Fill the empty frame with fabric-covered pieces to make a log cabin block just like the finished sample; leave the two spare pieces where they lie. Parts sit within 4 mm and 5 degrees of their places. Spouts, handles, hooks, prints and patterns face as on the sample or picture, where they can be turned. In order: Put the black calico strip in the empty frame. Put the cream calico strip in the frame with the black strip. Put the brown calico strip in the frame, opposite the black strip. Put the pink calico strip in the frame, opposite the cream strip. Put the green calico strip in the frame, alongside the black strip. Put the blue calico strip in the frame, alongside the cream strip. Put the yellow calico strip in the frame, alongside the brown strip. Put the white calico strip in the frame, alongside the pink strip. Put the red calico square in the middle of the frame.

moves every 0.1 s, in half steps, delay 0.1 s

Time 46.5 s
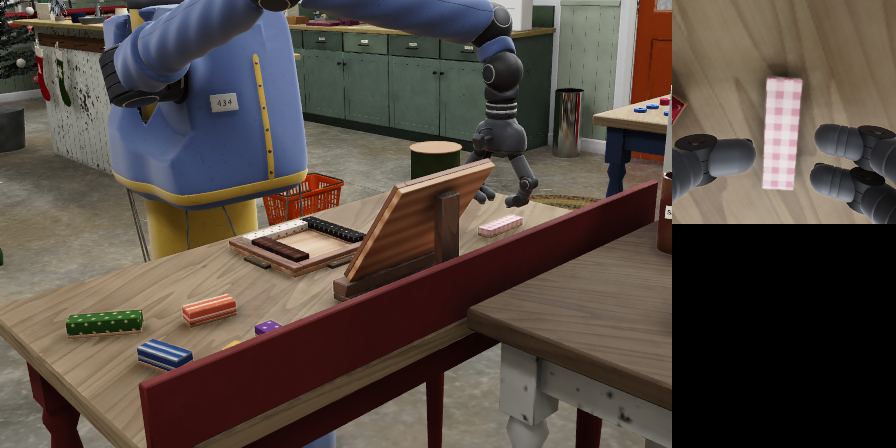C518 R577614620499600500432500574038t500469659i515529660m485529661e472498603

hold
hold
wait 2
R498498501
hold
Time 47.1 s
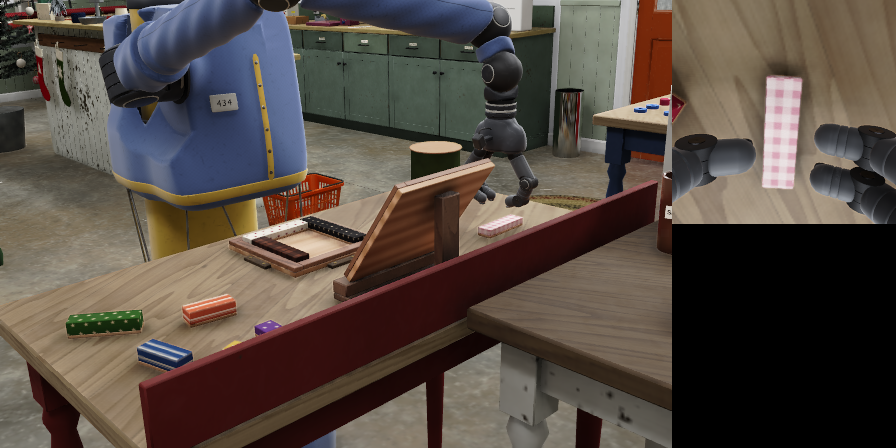C518 R577614621500600500432500574038t500469659i515529660m485529661e472498603

hold
hold
R503514505
R507530508
R508540509
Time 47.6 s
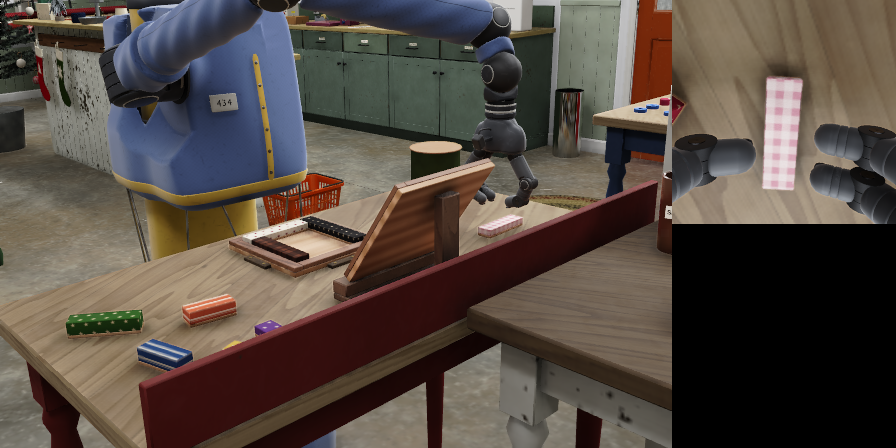C518 R577615621500600499432500574038t500469659i515529660m485529661e472499603

R507540508
R503530505
R499518503
R498506501
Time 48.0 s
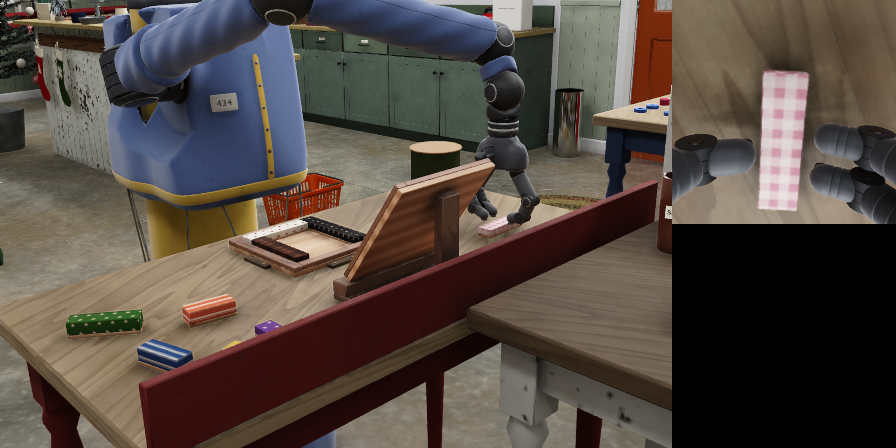C518 R579624622500600500432500574038t500469659i515529660m485529661e475505603

hold
R499498503
hold
Rt500505500i500495500m500495500
Rt500506500
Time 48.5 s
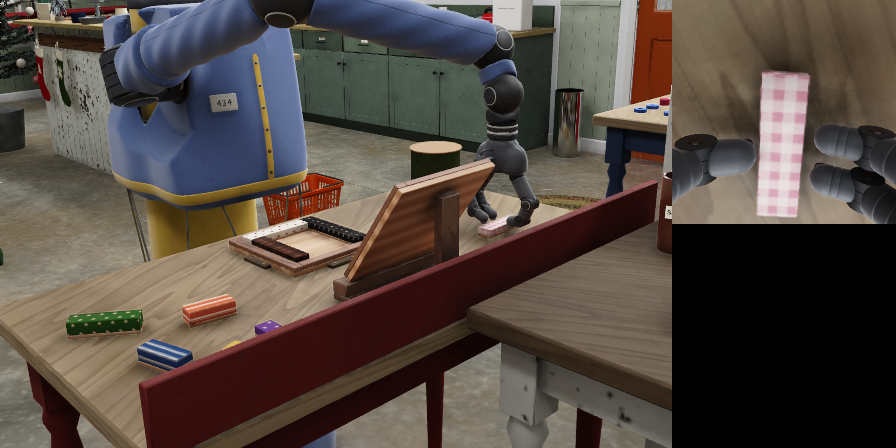C518 R578625622500600500432500574038t500469659i515529660m485529661e475506603

Ri500495500m500494500
Ri500495500m500494500
Rt500502500i500495500m500494500
Rt500502500i500495500m500494500
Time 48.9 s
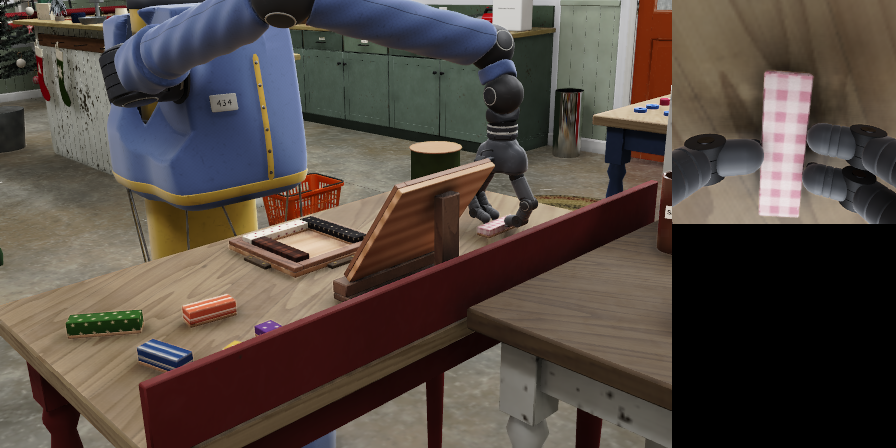C518 R578625622500600500432500574026t500475659i515524660m485523661e475505603

Rt500500499i500499499m500498499
Rt500502498i500498499m500498498
Rt500504497i500497498m500496498
Ri500497499
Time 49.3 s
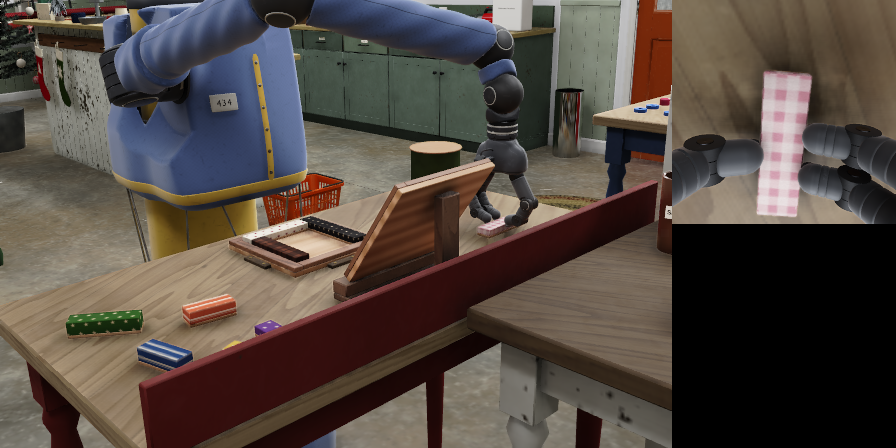C518 R578625622500600500432500574024t500475659i515521660m485521660e475505603

hold
Rt500505498i500496499
Rt500506498m500495499
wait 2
R501496502t500507497i500495498m500494498
R501492502
R499484503t500509496i500493498m500492497
R498464504
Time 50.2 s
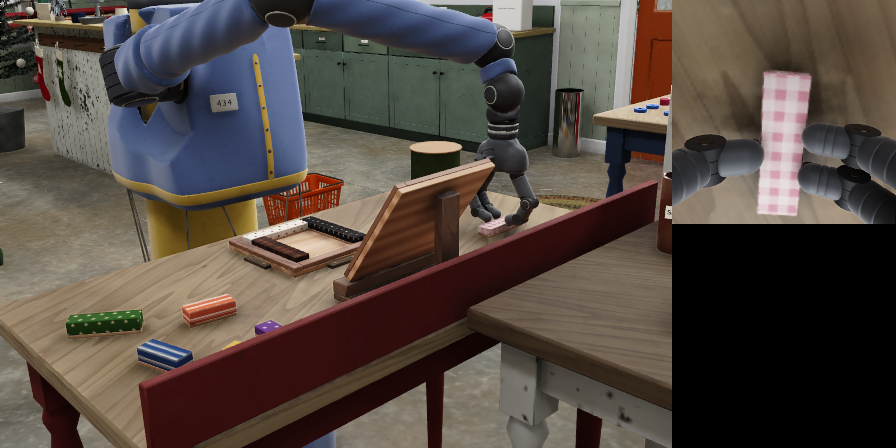C518 R579624622500600500432500574024t500475659i515521660m485521661e475505603

R494446501t500510495i500492497m500492496
R473438493498500501500
R450442486t500511494i500492496m500491495e462442495
R426460477499500503500e444436484
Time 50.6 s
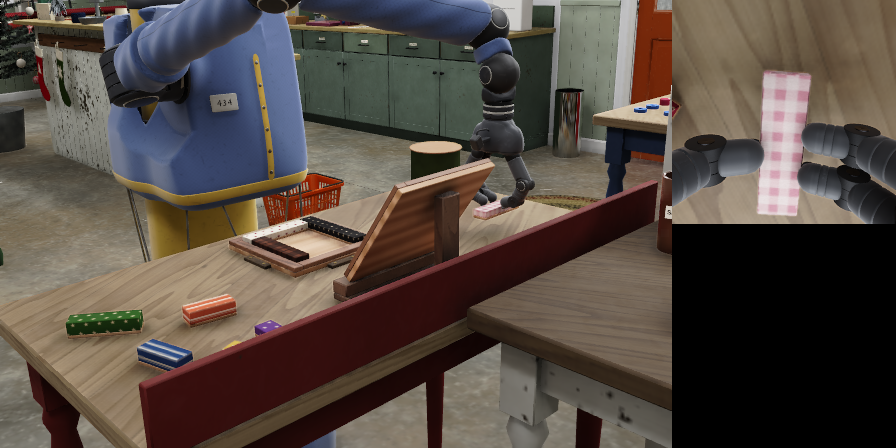C518 R575613621500600499432501574023t500475660i515521661m485521661e471499602

R411482472499502503500e433458465
R405498470e427482452
R404500471499500503500
R404498471
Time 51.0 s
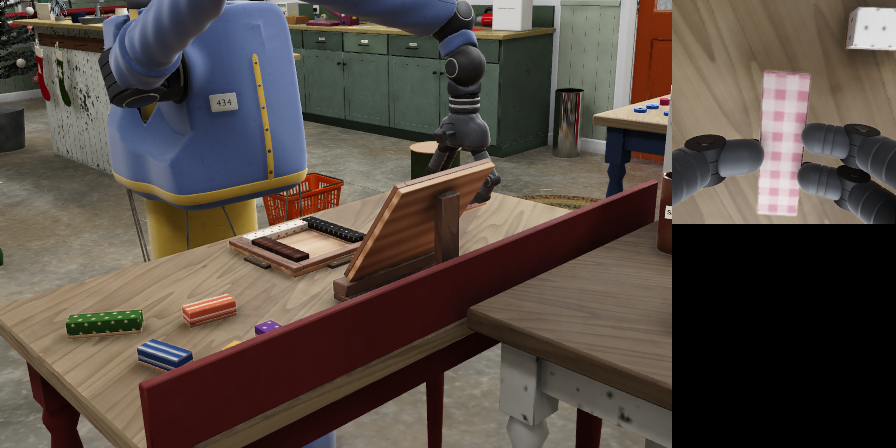C518 R558610615499600498433501574023t500475660i515521661m485521661e456488596

R405496470499500503500
R405498470
R405498473498502504500e427490467
R406498472e424488471
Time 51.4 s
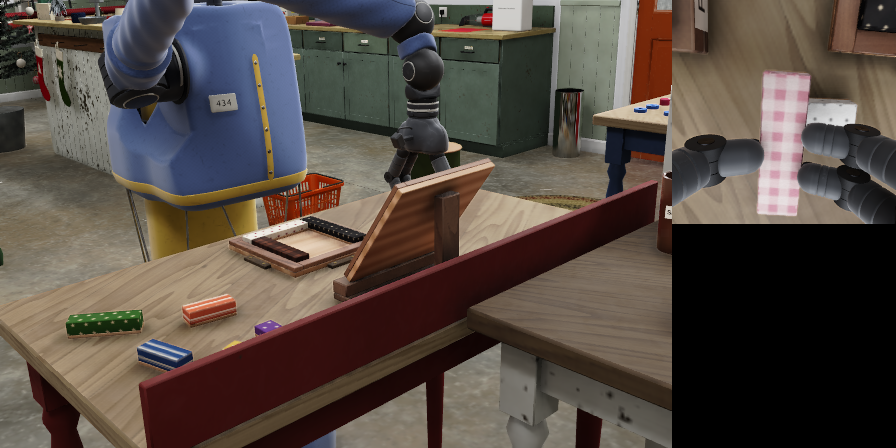C518 R534610607498600497433501574023t500475660i515521661m485521661e438486585

R406496472e423490472
R405498470499500503500
R405498470
R406498472499500503500
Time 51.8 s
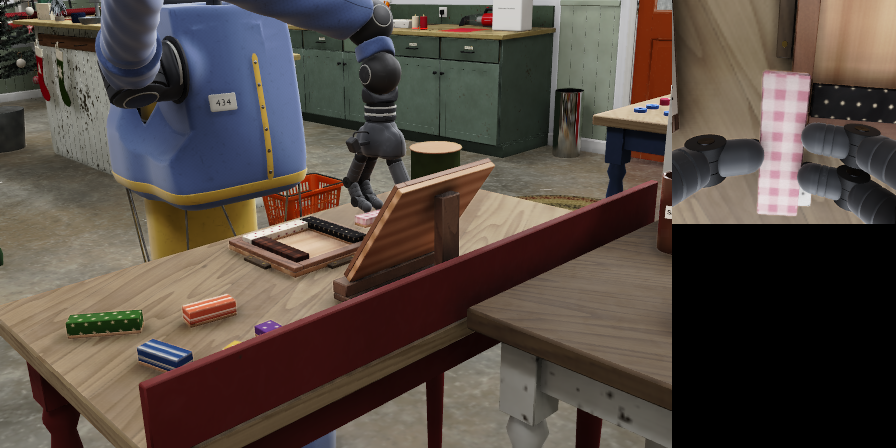C518 R514610600497600496433501574023t500475660i515521661m485521661e419483579

R406498472498500504500e421496484
R418502476e433498489
R436508482e446506488
R458512488499502503500
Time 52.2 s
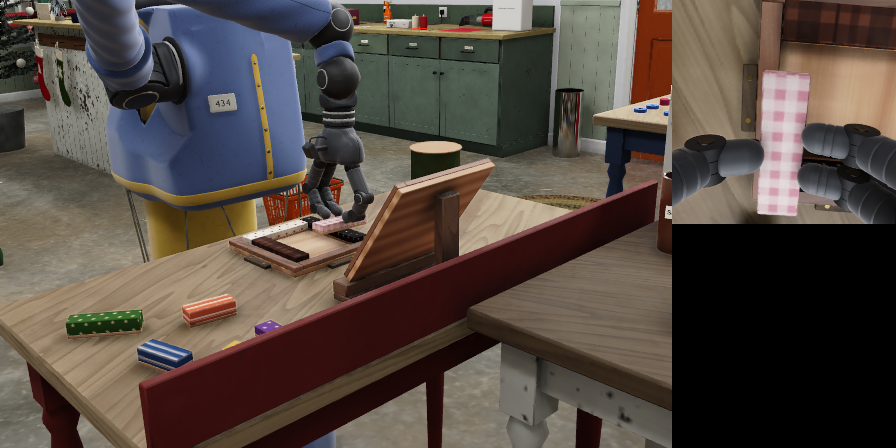C518 R494610594496600495433501574023t500475660i515521661m485521661e401483575

R475514494
R490508499499500503500
hold
hold
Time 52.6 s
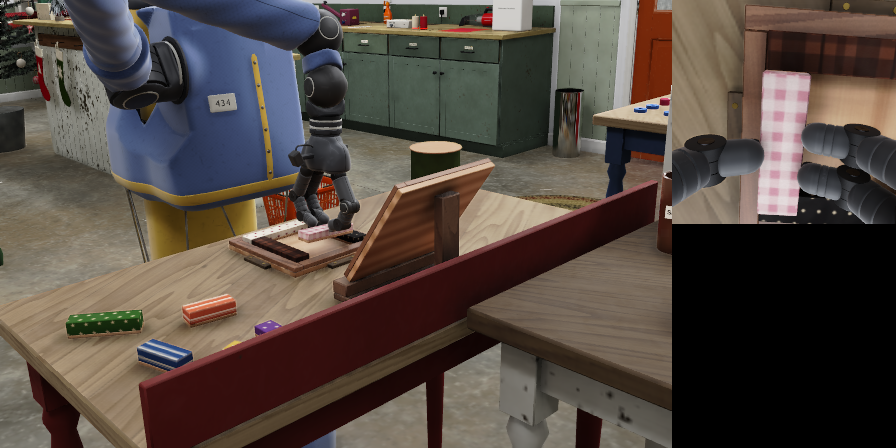C518 R490613592495600495434500575023t500475660i515521661m485521661e396484573

hold
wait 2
R502496503
hold
hold
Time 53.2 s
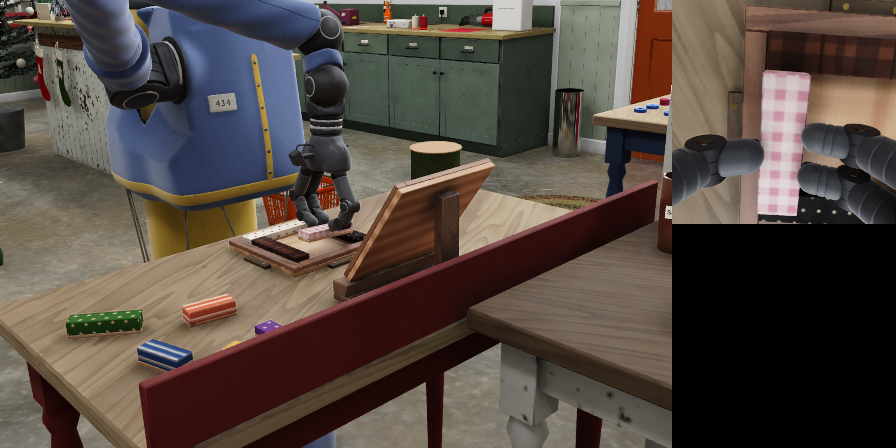C518 R490613592495600495434500575023t500475660i515521661m485521661e397484573

hold
R499500503
R499504503
R499508503
R500508504
R500508504
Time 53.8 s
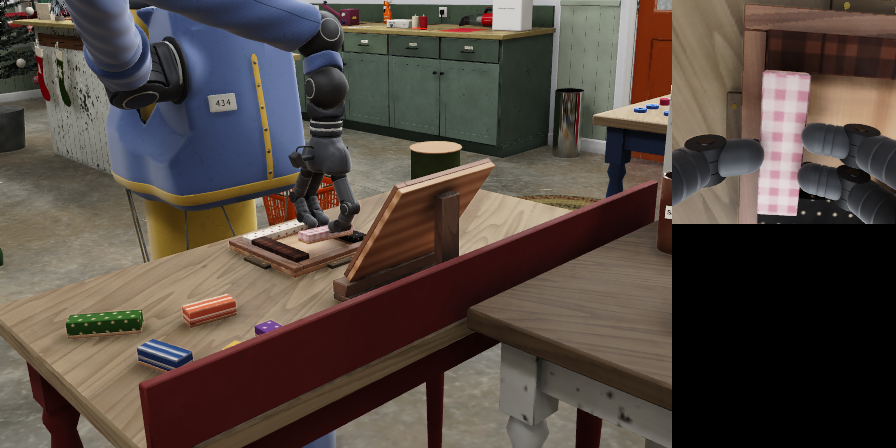C518 R490614592495600495434500575023t500475660i515521661m485521661e397485573

R500510504
R502508503
R505506504
R503506505504502495500
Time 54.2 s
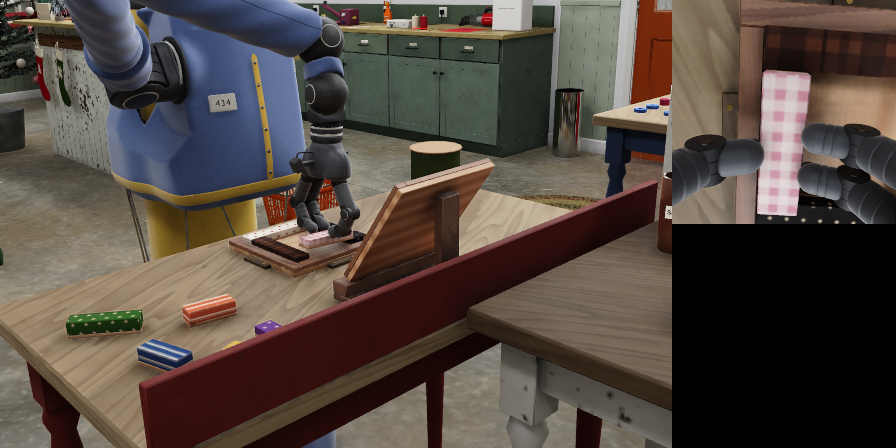C518 R490617592495600495434500575023t500475660i515521661m485521661e398486572

R499506503508500490500
R496506498507500491500
R497508499
R501508502
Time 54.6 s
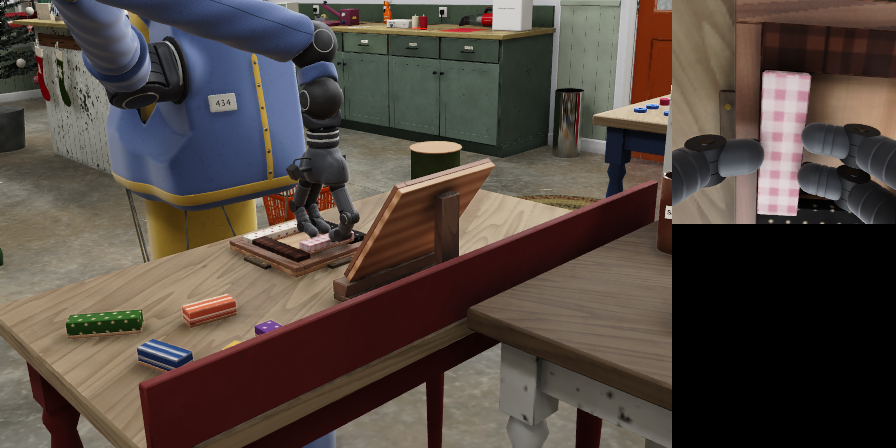C518 R490619592499600499434500575023t500475660i515521661m485521661e393490570

R503508501
R503506498
R502504496
R502502499
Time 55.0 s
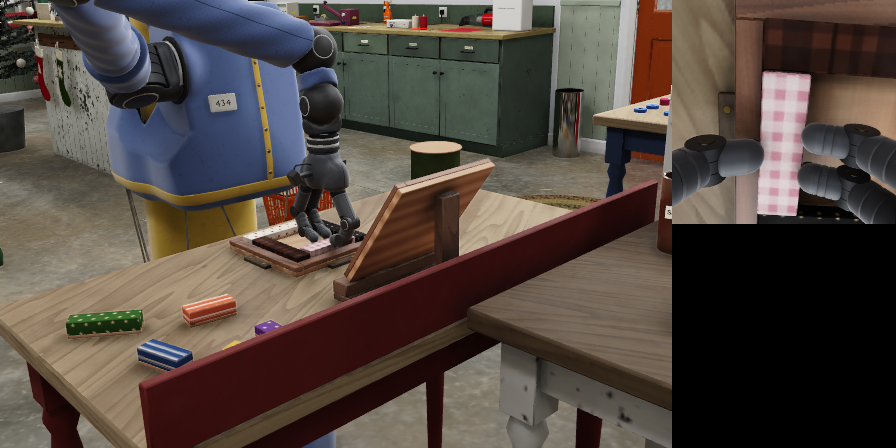C518 R490621592499600499434500575023t500475660i515521661m485521661e393491569

R501502502
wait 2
Rt500507496i500494497m500494497
Rt500502499i500499499m500498499
Rt500499500i500501500m500501500
Rt500497500i500503500m500503500
Rt500496500i500504500m500504500
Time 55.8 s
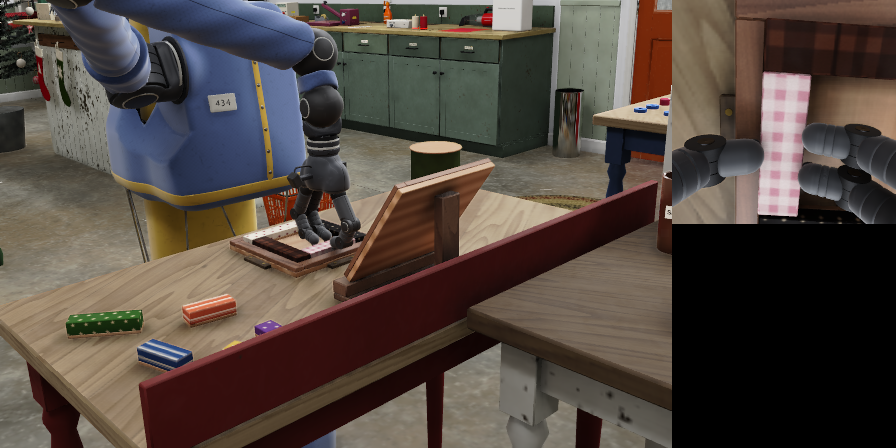C518 R490622591499600499434500575024t500475659i515521661m485521661e393492569

Rt500494500i500507500m500507500
Ri500506500m500507500
Rt500498500m500505500
hold
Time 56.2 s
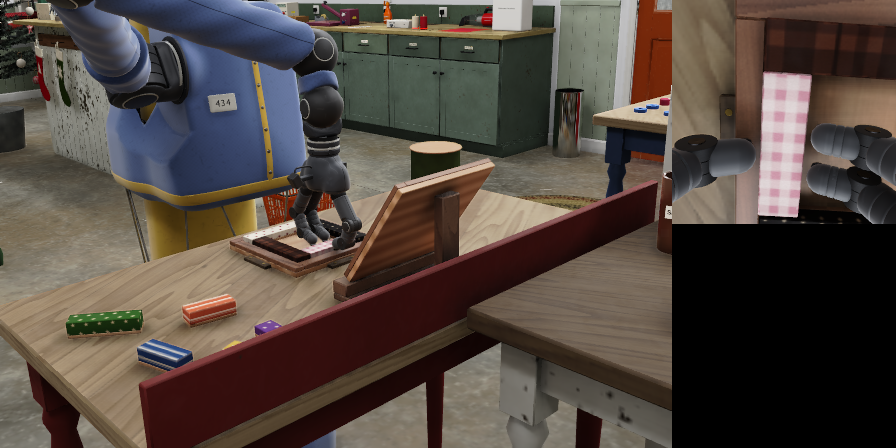C518 R490622591499600499434500575037t500469659i515528661m485528661e394492569

Rm500500499
R499492503t500501499i500500499
R499480503
R498464501e488482507
R495446499500504500500e477472512
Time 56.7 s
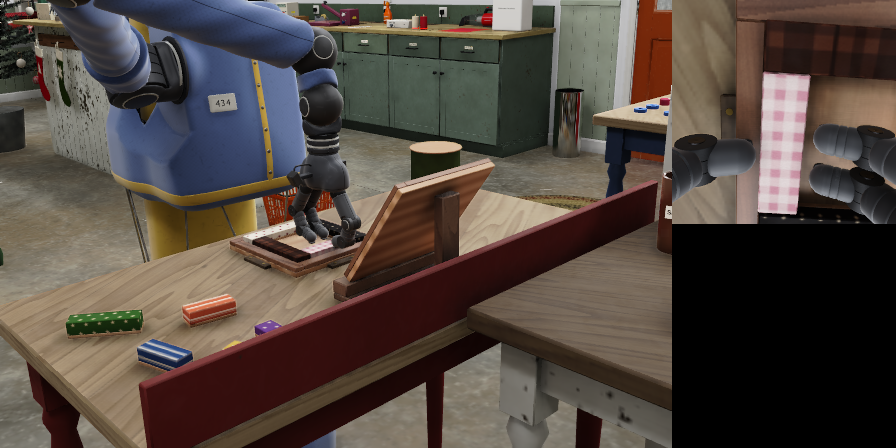C518 R490620591499600499434500575037t500469659i515529660m485529660e393491569

R482440490500508500500e462472511
R457452467500512500500e437486503
R433474447500514500500e416502496
R420490436500516500500e408514494
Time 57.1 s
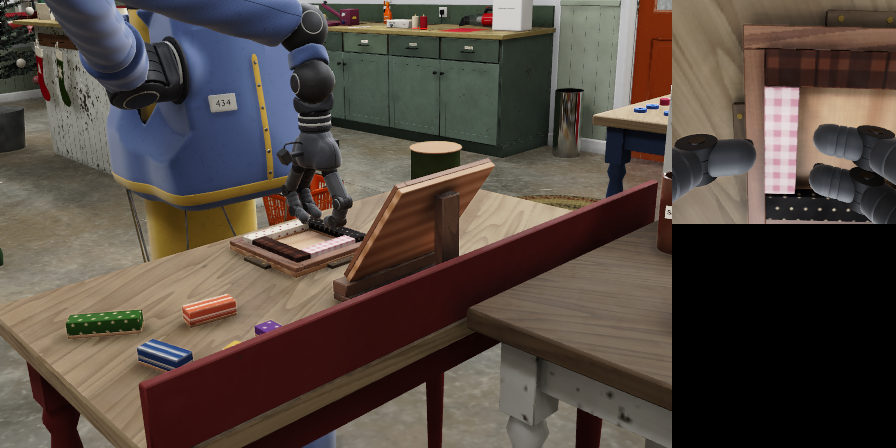C518 R485609588500600499438501579037t500470658i515529660m485529660e384485571

R418496437501516502500e411518495
R422496439501514502500e415518497
R422498439498514501500e417518501
R419498439498516501500e419520504
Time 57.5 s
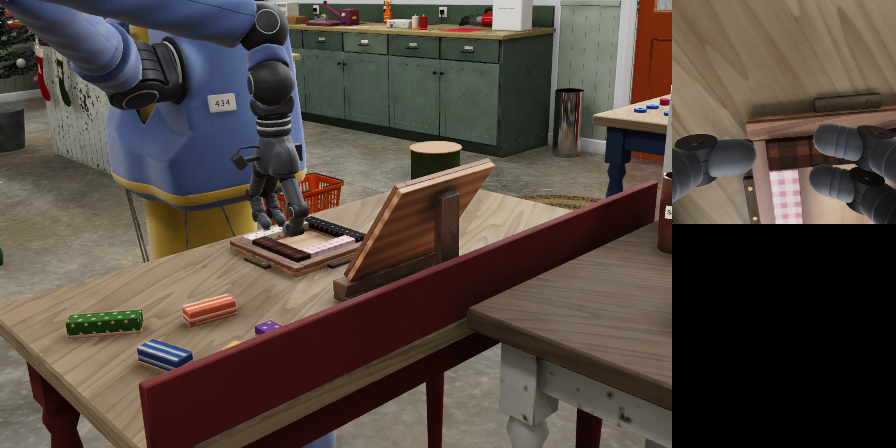C518 R468608573500600500448500585037t500470658i515529660m485529660e364488571

R419496439498516501500e420522506
R421496438498514501500e425524507
R421498438499514503500e432524508
R421498438499514503500e433524509
